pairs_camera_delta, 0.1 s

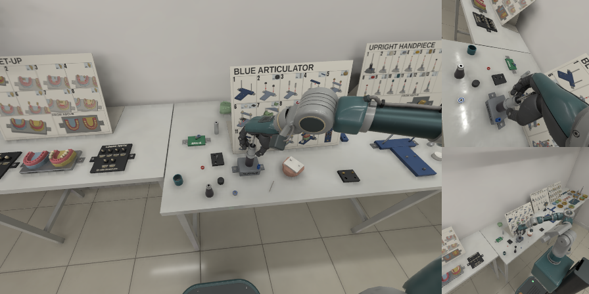R 96 6 535, -3 63 77, -74 -53 41, 30, tips 15 24 124, 24 69 125, 7 69 125, -10 40 66, -22 40 59. Base. Head -6 49. Camera 518, 0 -66 -75

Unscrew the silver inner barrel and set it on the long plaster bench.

position x=+0 y=-1 z=+1 rotation rx=+0.4 ry=+11.7 rz=+13.5 grip=+1 thumb thumb_x=+1 thumb_y=+0 thumb_z=+0 index index_x=+0 index_y=+1 index_z=+0 middle middle_x=+0 middle_y=+0 middle_z=+0 ring ring_x=+0 ring_y=+0 ring_z=+0 little little_x=+0 little_y=+0 little_z=+0 | base forward=+0 left=+0 turn_left=+0.0
